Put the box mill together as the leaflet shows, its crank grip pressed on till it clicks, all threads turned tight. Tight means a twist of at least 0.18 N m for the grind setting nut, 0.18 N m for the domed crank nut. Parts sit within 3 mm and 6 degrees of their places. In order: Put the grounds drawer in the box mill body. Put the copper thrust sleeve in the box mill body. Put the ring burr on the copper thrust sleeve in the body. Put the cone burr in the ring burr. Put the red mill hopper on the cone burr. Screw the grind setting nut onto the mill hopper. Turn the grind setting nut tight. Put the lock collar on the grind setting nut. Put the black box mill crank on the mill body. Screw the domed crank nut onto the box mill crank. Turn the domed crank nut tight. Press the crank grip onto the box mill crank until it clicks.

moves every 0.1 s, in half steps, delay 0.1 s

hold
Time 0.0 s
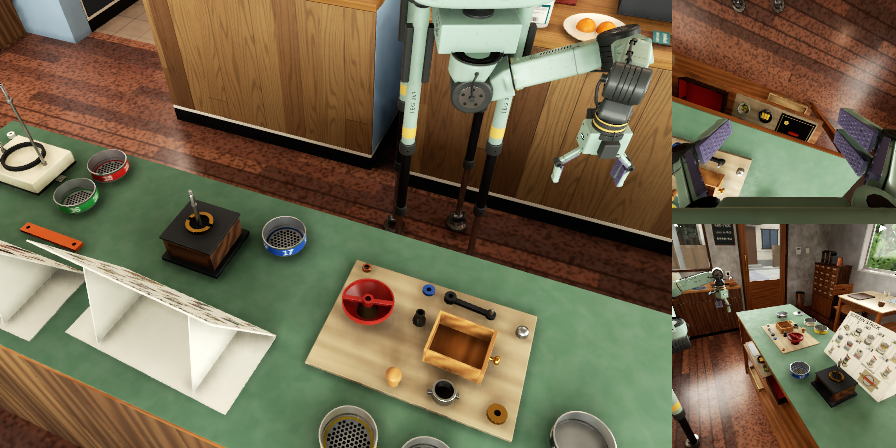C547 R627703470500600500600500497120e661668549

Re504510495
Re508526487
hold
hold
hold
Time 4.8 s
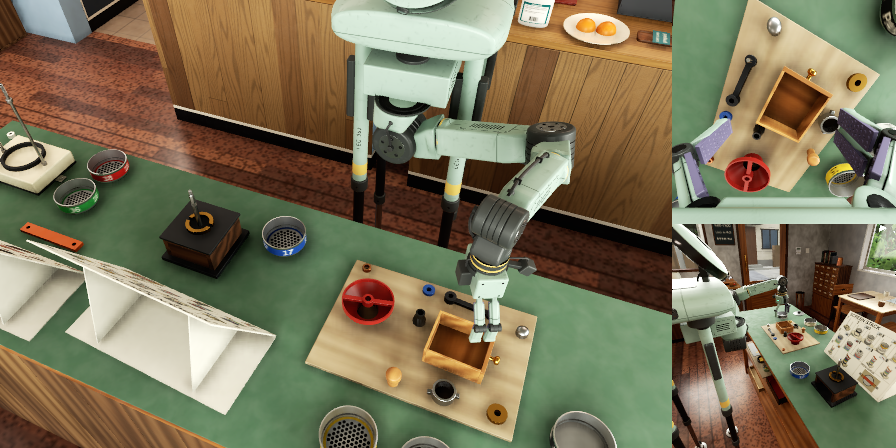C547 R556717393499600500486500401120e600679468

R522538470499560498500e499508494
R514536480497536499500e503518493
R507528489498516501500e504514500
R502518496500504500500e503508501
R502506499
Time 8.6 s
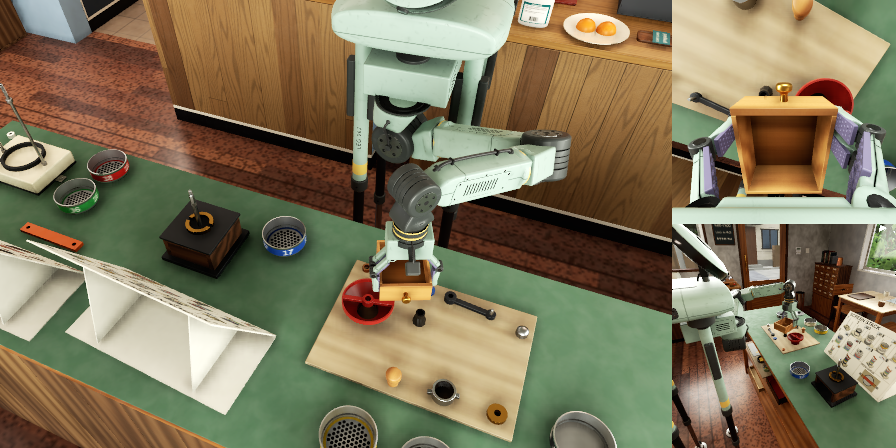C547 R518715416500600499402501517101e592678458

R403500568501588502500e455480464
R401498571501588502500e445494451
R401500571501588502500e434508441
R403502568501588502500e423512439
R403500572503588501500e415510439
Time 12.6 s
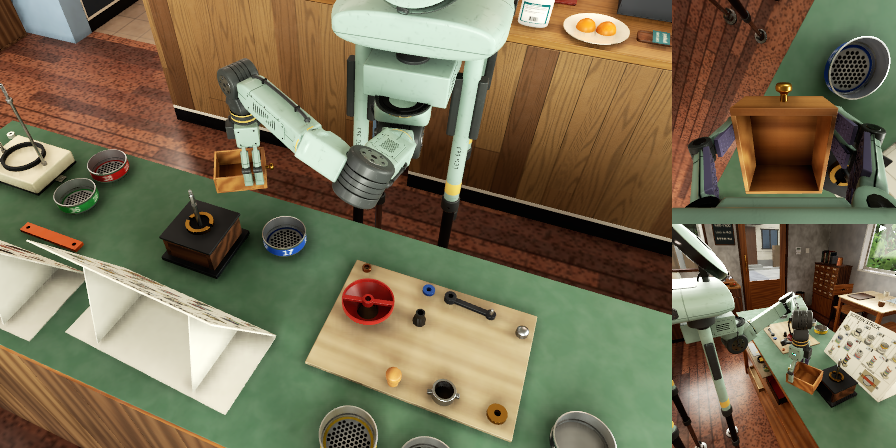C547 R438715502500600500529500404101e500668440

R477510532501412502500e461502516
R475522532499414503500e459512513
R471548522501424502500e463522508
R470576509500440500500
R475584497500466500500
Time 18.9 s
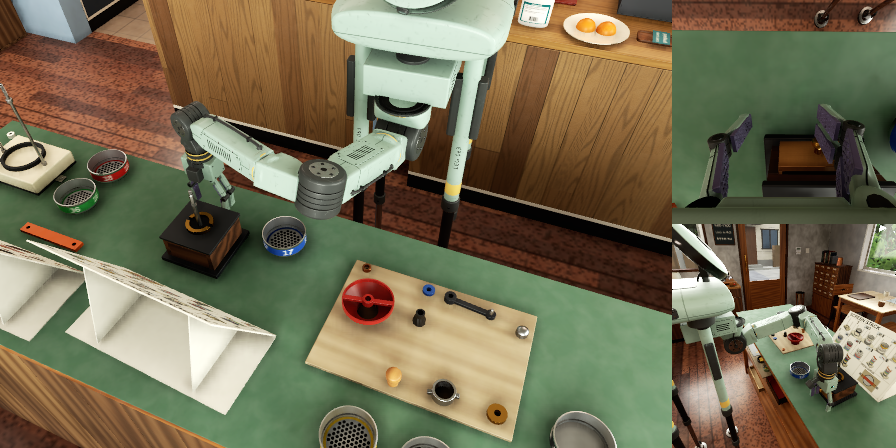C547 R409739496500600500592500461081e482681443

R496500489e504492500
R494500490e503500498
R494500490
R500500500
hold
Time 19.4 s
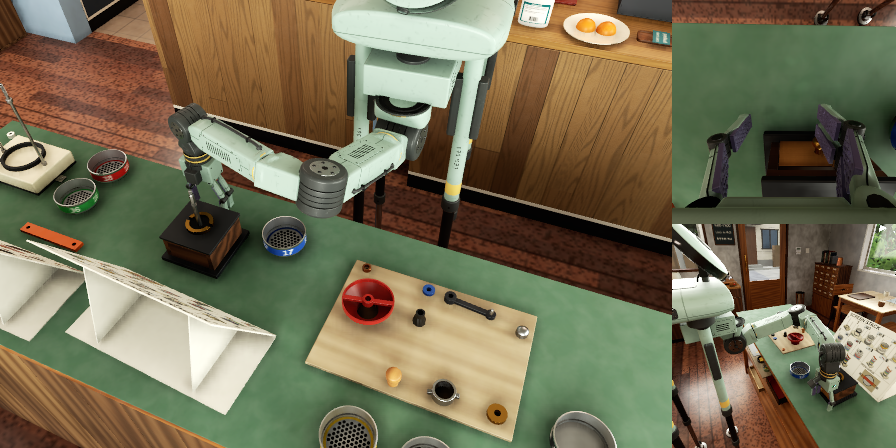C547 R409739495500600500592500462081e483680443

hold
hold
hold
hold
R500478504
R502452511
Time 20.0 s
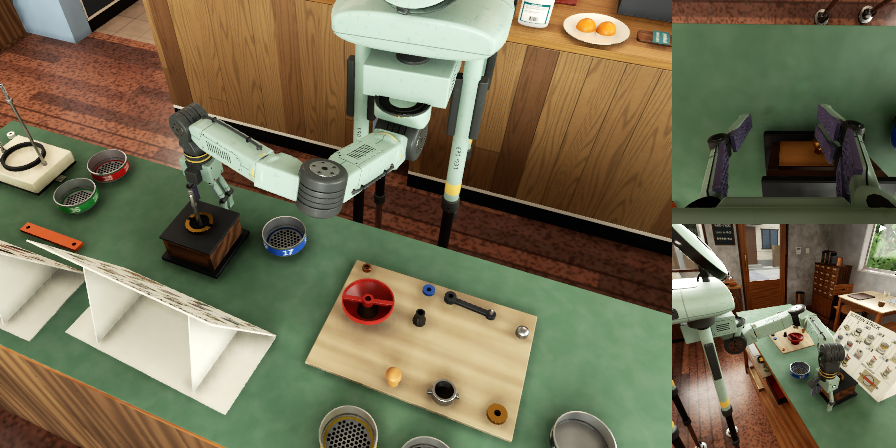C547 R409739495500600500592500461081e483680443

R505420516e504458514
R516402511500502500460e513450513
R549414485500506500460e545462489
R582444453500510500460e581482463
R600478430500514500460e606500451
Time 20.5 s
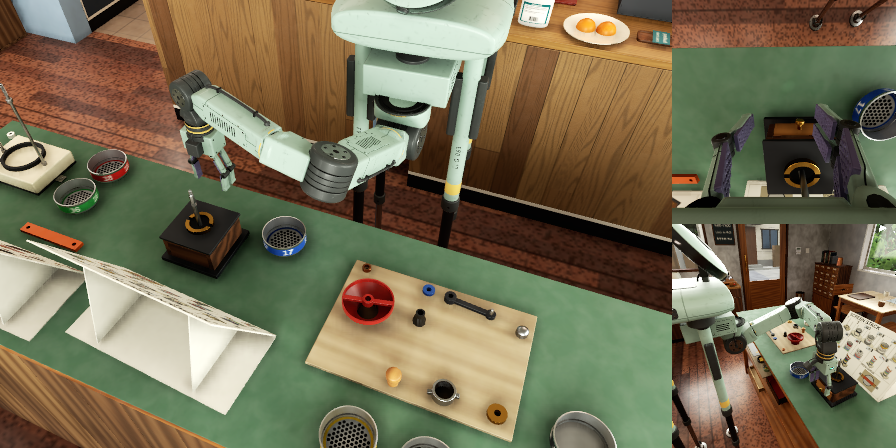C547 R418717493499600500590501457068e492670442

R605500423501516497500
R606508420501516497500
R608508419501514497500
R609510418499514498500e629532474
R609510418499514498500e643508493
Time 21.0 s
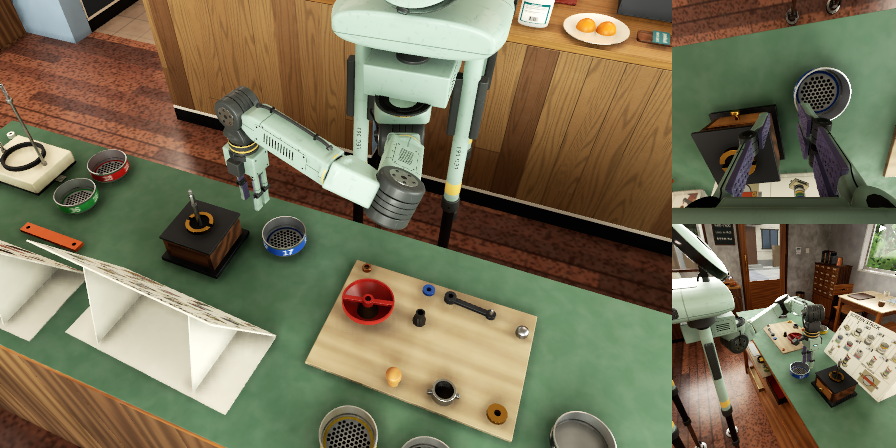C547 R447718472499600500584501445036e525678431

R607508426501514497500e641506506
R611508429501516497500e643502521
R617508434501516497500e642510531
R619506445499514498500e639502549
R623508456499514498500e639502564
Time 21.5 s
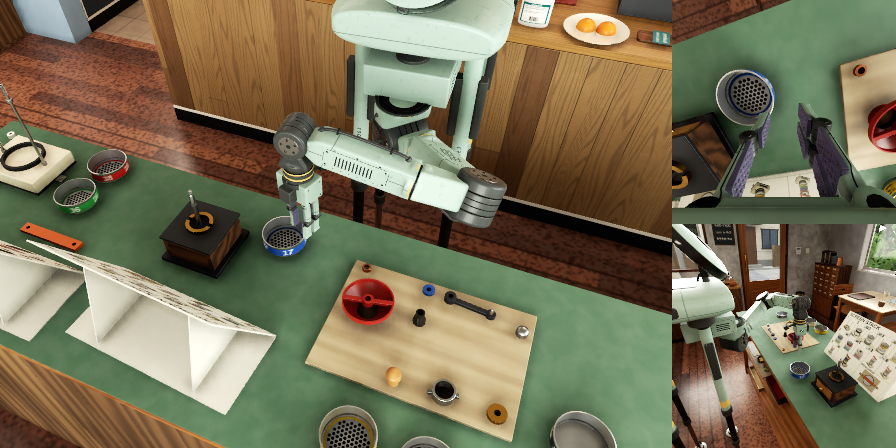C547 R477719454499600500576501435036e564679437

R624508463499514498500e634506576
R616510468499514498500e617504582
R601514474501512497500e597504580
R570522484501508497500e562514553
R539528491e532522525
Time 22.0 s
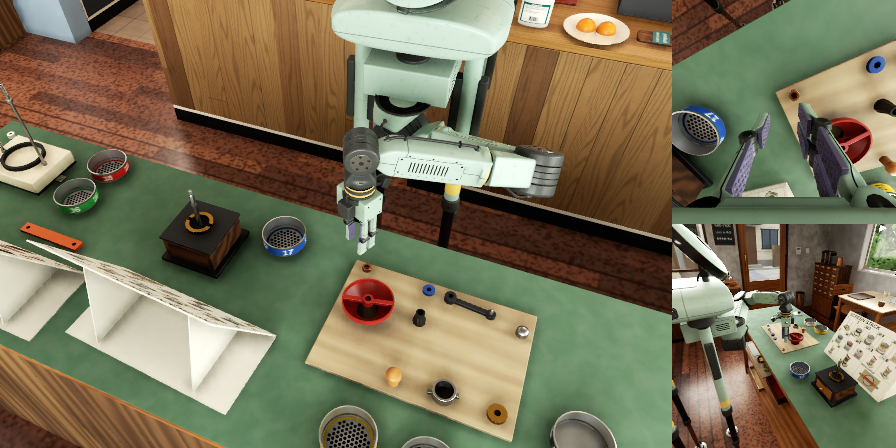C547 R504723446499600500568501427036e592682457

R515524493e511514507
R505514497
R502508499
R500504500
hold
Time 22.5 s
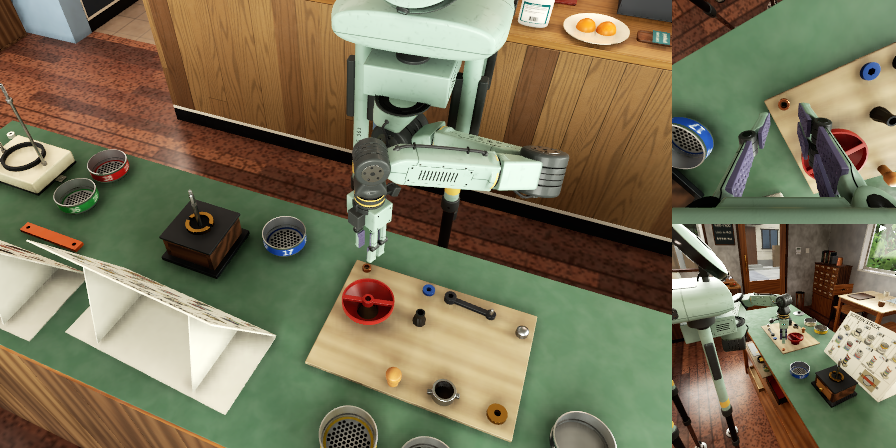C547 R507727445500600500568500426036e594684458

hold
R500522500
R500548500
R500564500
R500564500
R500550500
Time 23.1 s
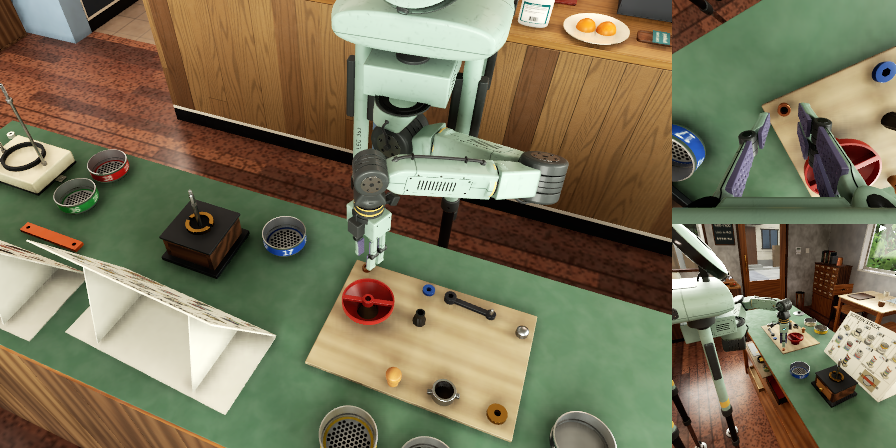C547 R507735445500600500568500426036e595689457

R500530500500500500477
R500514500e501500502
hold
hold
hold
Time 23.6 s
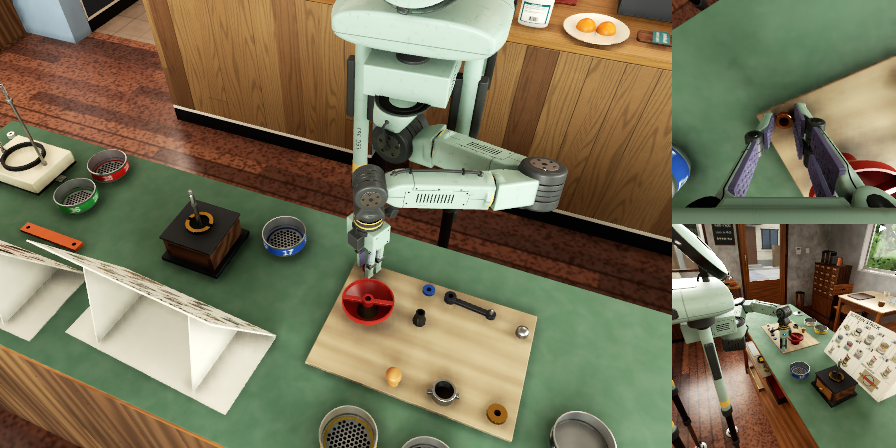C547 R506743445500600500568500426021e596692457

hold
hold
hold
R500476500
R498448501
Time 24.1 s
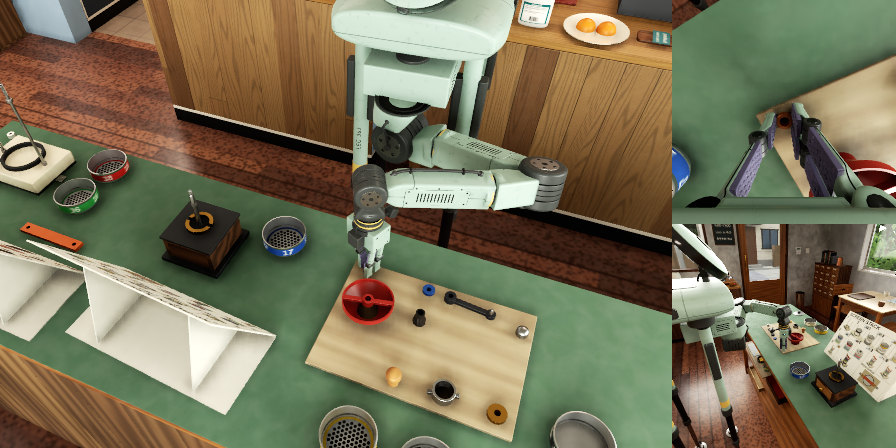C547 R506743445500600500568500426019e596692457

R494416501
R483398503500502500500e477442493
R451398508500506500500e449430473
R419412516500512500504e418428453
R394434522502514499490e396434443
